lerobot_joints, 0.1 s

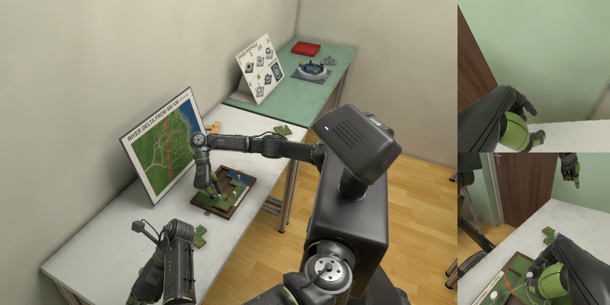R joints 60 30 -51 63 104 -105 -49, 452 -167 55, -52 -2 -85, -4 100 0, 2, tips 15 34 125, 16 57 126, 7 45 64, -10 42 57, -22 41 52. L joints 84 49 -89 112 46 -114 163, 512 309 122, 50 6 -87, 13 -99 1, 16, tips 15 -25 125, 15 -68 126, 6 -43 75, -10 -40 66, -21 -39 59. Torso joints 412. Base. Camera 120 633 983, 26 -73 -64, -94 -34 0
{"right_j1.pos": 60.3, "right_j2.pos": 30.0, "right_j3.pos": -51.4, "right_j4.pos": 63.5, "right_j5.pos": 104.4, "right_j6.pos": -105.2, "right_j7.pos": -49.5, "right_grip.pos": 2, "right_thumb_x.pos": 15.3, "right_thumb_y.pos": 34.3, "right_thumb_z.pos": 125.0, "right_index_x.pos": 15.7, "right_index_y.pos": 57.5, "right_index_z.pos": 126.2, "right_middle_x.pos": 6.8, "right_middle_y.pos": 44.9, "right_middle_z.pos": 64.4, "right_ring_x.pos": -9.9, "right_ring_y.pos": 42.0, "right_ring_z.pos": 57.0, "right_little_x.pos": -21.7, "right_little_y.pos": 41.1, "right_little_z.pos": 52.0, "left_j1.pos": 83.6, "left_j2.pos": 48.7, "left_j3.pos": -88.6, "left_j4.pos": 111.9, "left_j5.pos": 45.7, "left_j6.pos": -114.1, "left_j7.pos": 162.7, "left_grip.pos": 16, "left_thumb_x.pos": 15.3, "left_thumb_y.pos": -25.3, "left_thumb_z.pos": 124.7, "left_index_x.pos": 15.5, "left_index_y.pos": -68.4, "left_index_z.pos": 125.7, "left_middle_x.pos": 6.3, "left_middle_y.pos": -43.4, "left_middle_z.pos": 74.7, "left_ring_x.pos": -9.7, "left_ring_y.pos": -40.0, "left_ring_z.pos": 65.7, "left_little_x.pos": -21.2, "left_little_y.pos": -39.0, "left_little_z.pos": 59.3, "t1.pos": 411.9, "forward.pos": 0.0, "left.pos": 0.0, "turn_left.pos": 0.0}

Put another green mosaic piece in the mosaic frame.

{"right_j1.pos": 59.6, "right_j2.pos": 29.6, "right_j3.pos": -51.7, "right_j4.pos": 62.7, "right_j5.pos": 103.8, "right_j6.pos": -104.9, "right_j7.pos": -50.9, "right_grip.pos": 0, "right_thumb_x.pos": 16.8, "right_thumb_y.pos": 43.2, "right_thumb_z.pos": 122.7, "right_index_x.pos": 17.8, "right_index_y.pos": 48.6, "right_index_z.pos": 122.8, "right_middle_x.pos": 6.8, "right_middle_y.pos": 45.0, "right_middle_z.pos": 64.5, "right_ring_x.pos": -10.0, "right_ring_y.pos": 41.3, "right_ring_z.pos": 57.6, "right_little_x.pos": -21.3, "right_little_y.pos": 41.1, "right_little_z.pos": 52.0, "left_j1.pos": 83.6, "left_j2.pos": 48.7, "left_j3.pos": -88.6, "left_j4.pos": 111.9, "left_j5.pos": 45.7, "left_j6.pos": -114.1, "left_j7.pos": 162.7, "left_grip.pos": 16, "left_thumb_x.pos": 15.3, "left_thumb_y.pos": -25.7, "left_thumb_z.pos": 124.7, "left_index_x.pos": 15.4, "left_index_y.pos": -68.5, "left_index_z.pos": 125.8, "left_middle_x.pos": 6.2, "left_middle_y.pos": -43.3, "left_middle_z.pos": 74.7, "left_ring_x.pos": -9.8, "left_ring_y.pos": -40.0, "left_ring_z.pos": 65.5, "left_little_x.pos": -21.0, "left_little_y.pos": -39.1, "left_little_z.pos": 59.3, "t1.pos": 411.9, "forward.pos": -0.1, "left.pos": 0.0, "turn_left.pos": 0.0}
